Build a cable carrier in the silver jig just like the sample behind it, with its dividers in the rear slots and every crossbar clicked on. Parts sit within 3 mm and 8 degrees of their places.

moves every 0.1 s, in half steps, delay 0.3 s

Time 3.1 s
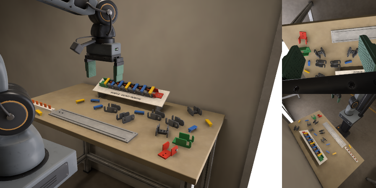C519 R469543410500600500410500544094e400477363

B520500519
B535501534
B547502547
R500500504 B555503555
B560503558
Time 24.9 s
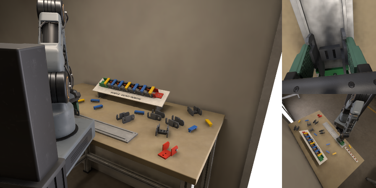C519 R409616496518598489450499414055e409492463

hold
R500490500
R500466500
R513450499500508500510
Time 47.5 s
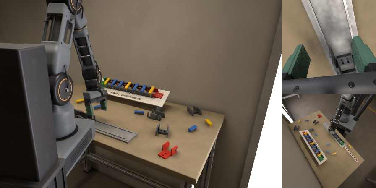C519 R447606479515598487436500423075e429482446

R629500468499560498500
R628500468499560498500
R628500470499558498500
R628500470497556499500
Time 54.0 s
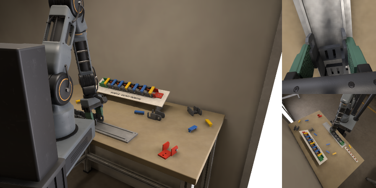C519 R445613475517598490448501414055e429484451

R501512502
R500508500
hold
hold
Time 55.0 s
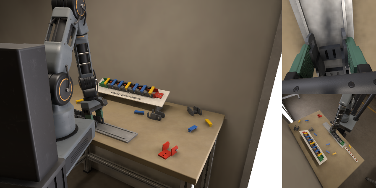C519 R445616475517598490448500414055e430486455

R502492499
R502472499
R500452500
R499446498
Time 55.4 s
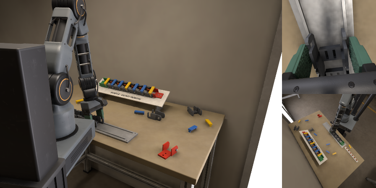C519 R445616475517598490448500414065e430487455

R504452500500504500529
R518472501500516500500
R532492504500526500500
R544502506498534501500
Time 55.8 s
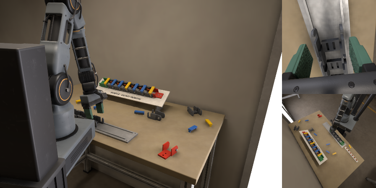C519 R445607475518598490448501415065e428482446

R549500508500538500500
R553498508502542499500
R557500511501544497500
R563500515499546498500
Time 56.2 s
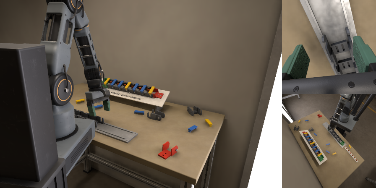C519 R451605476516598487435500424078e430481444

R564500519502546499500
R567500520504546498500
R570502523504546498500
R572502526504546498500
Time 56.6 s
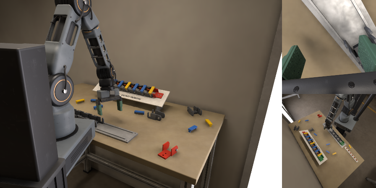C519 R464605479511598483412501452094e436483447

R573502528504544498500
R573500530506544500500
R574500532508542499500
R576502536508540499500
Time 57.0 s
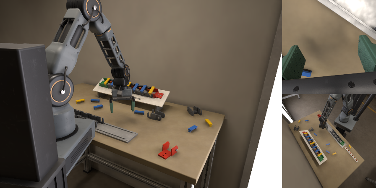C519 R479605484505598483401503484094e445488450

R576502536508536499500
R574502536508536499500
R572500537508534499500
R569502536508530499500
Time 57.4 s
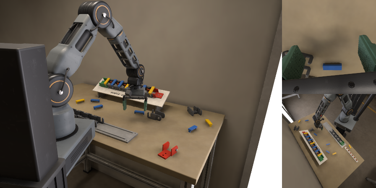C519 R495605490501599487401503515094e454493453

R567502535510528498500
R562500535509526496500
R557500533509522496500
R549500529508518499500
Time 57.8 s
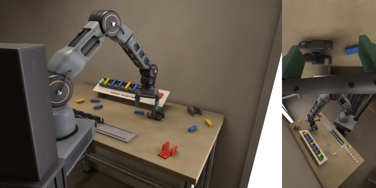C519 R510606498499600493407502538094e462501457

R540504522506514500500
R522518512504508498500
R506530504
R501528502
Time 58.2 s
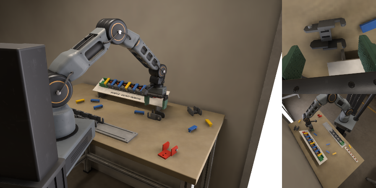C519 R521606504499600499414500552094e468508459

R500520500
R500510500
hold
hold
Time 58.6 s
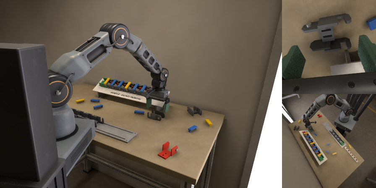C519 R523611505500600500416500554094e471512460

R499510498
R498520496
R498526496
R500524500502500499500
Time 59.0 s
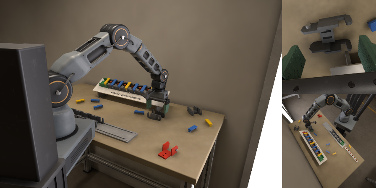C519 R523612505500600500416500554094e471512460

R501524502
R500524500
R500522500
R500518500
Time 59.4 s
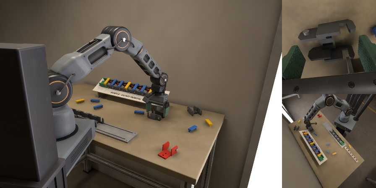C519 R523617505500600500416500554094e472515461

hold
R500504500
hold
R500500500500500500460
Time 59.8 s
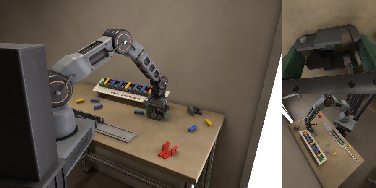C519 R523621505500600500416500554094e473517462

R500500500500500500460
R500500500500500500460
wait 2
R500500500500500500460
R500500500500500500490
R500500500500500500490
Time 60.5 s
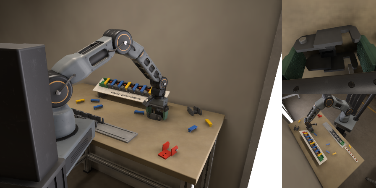C519 R523622505500600500416500554090e473517462

R500494500500500500490
R500482500
R505474491500506500500
R512476478500514500500
R518486471500518500500
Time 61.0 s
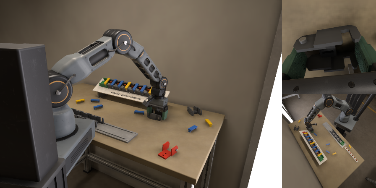C519 R523622505500600500416500554083e473517462

R519498473498518501500
R512508482498512501500
R505514491
R501512497
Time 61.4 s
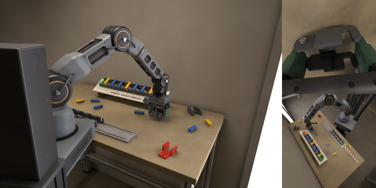C519 R525617501500600501420500560083e473514459

hold
R500500500
hold
hold
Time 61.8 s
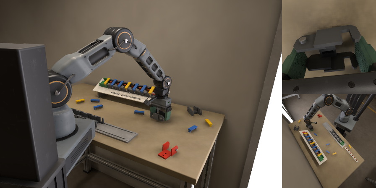C519 R527619499500600500424500565083e475515459

hold
R500500500
R500502500502500499500
R501504502
R500506500
R500506500
R500506500
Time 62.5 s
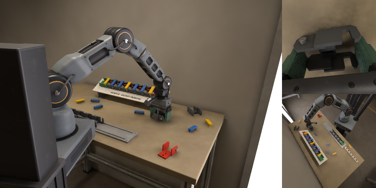C519 R527619499500600500424500564083e475515459

R500506500
hold
R500504500
hold
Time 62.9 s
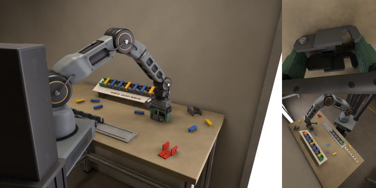C519 R527621499500600501424500564083e475516459

R500504500
hold
R500500500
hold
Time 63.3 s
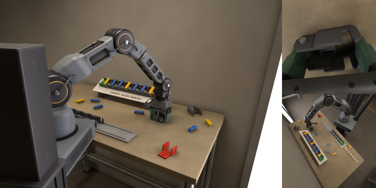C519 R527622499500600500424500565083e475517459

hold
hold
hold
hold
R500500500500500500511
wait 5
R500496500
R500480500
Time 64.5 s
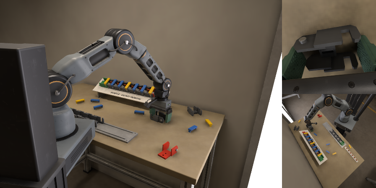C519 R527622499500600500424500564094e475517459

R498464501
R498454501
R499456498498504501475
R500466496495528504500
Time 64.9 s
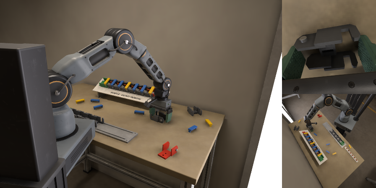C519 R527620499500600500424500564094e475516459

R498480494491554510500
R496488495489568515500
R496492495490572517500
R496494495492572518500
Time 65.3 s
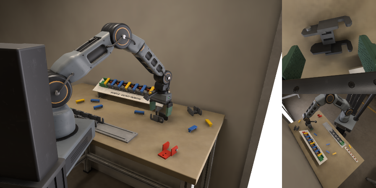C519 R527612499500600500426500567094e473511457

R497494497496572517500
R495494498499572518500
R496494500500572520500
R496494500504572520500
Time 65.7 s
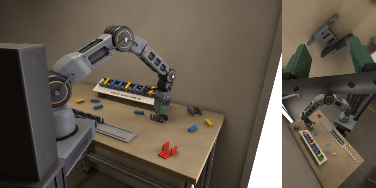C519 R526609498486599496473500596069e475514457

R498494501506572519500
R498494501507572517500
R500498500508566514500
R500508500506540508500
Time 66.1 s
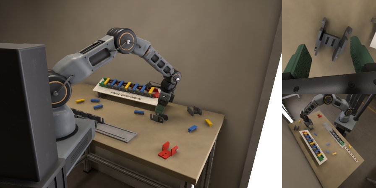C519 R525608497473596507525500597069e478516454

R500516500503516503500
R500514500
hold
R500500500
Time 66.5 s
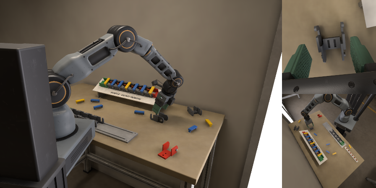C519 R525608497471592524564500577069e479514451

hold
hold
hold
R496516506501498502500
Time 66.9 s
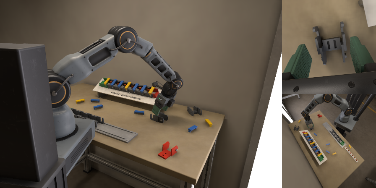C519 R525610497471592525565500576069e479514451

R492534512
R488542514
R489532511500500500460
R493520505500500500460
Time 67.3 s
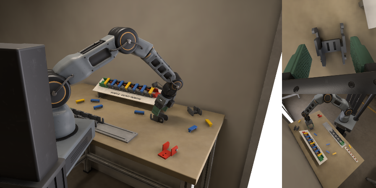C519 R524612498470592525564500576069e480515451

R499508503500500500460
R500500500
R500498500500500500460
R500500500500500500490
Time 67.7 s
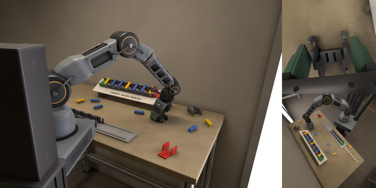C519 R523618500470592525564500577067e481519453

R500498500500500500490
R505484496500500500490
R510470492
R512462488
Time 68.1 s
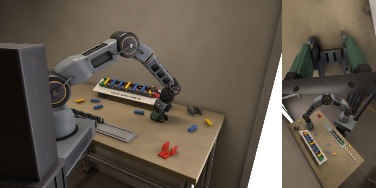C519 R523618500470592525564500577056e481519453

R507460486500498500500
R480470482500478500500
R451484475500456500500
R434492471500438500500
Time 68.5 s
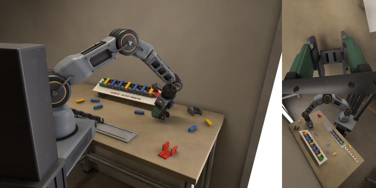C519 R525612498470592525564500577056e480517452

R431490470502428499500
R436490471502422499500
R438490472500420500500
R443492472500418500500
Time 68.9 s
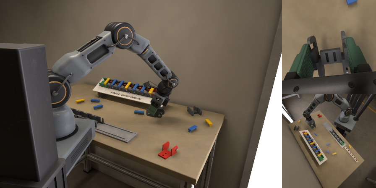C519 R516609494464592516541500591056e477511451

R447492472500418500500
R451492475501420502500
R453494476501420502500
R455494475501420502500
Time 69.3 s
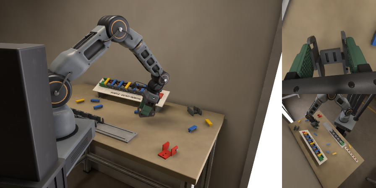C519 R502606487462592493477498597056e470505453

R456492477501422502500
R456492477501422502500
R457492479500422500500
R457492479500422500500
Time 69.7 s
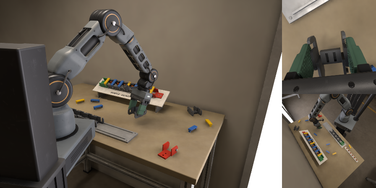C519 R493605483469592476433497574056e463500454

R457492479499420503500
R457494479499420503500
R455492480499422503500
R453492481499422503500
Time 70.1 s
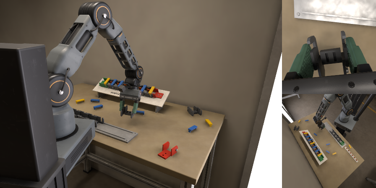C519 R483603478489592462402496518056e454494454

R448492480499422503500
R443492478499422503500
R441494477498424501500
R438502476498430501500
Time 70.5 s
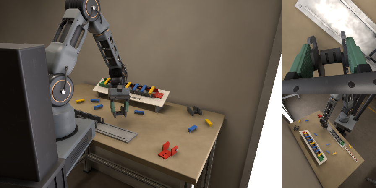C519 R473602473510592461408494461056e443488451

R443512478499442503500
R464520487499466503500
R488522496501488502500
R500516500
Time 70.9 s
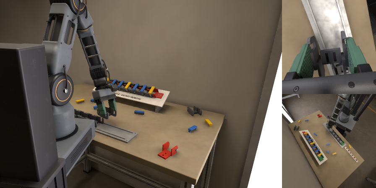C519 R461602469528591471441493420056e433482445

R500506500500500500500
hold
hold
hold
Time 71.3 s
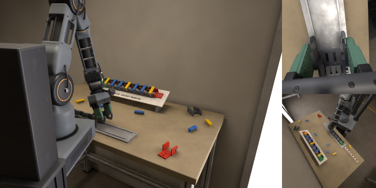C519 R458605467530592474450492414056e431482446

hold
hold
R503504501
R503508501
R503510503
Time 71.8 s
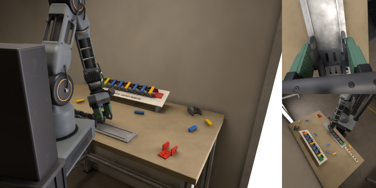C519 R457605467530592474450492414056e431483447

R502506506
R502506504
R501506502502502499500
R500508500505502496500
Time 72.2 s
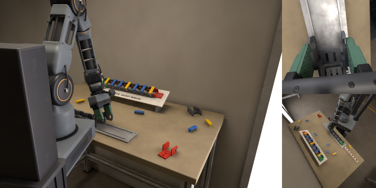C519 R458607468530592474450492414056e432483448

R499508498507500495500
R498510496508500494500
R497512499507500497500
R497514499504500498500
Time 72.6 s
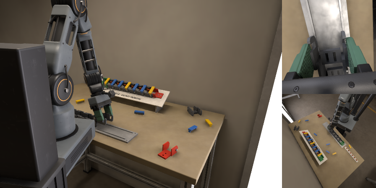C519 R458608468531592476449495414056e432484449

R498514501
R500512500
R500510500
R500510500
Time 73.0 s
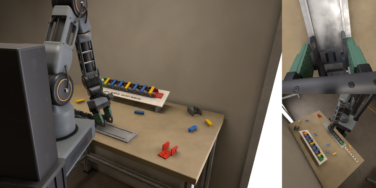C519 R458611468533592479449499414056e432485451

R500512500
R500512500
R500512500
R500510500
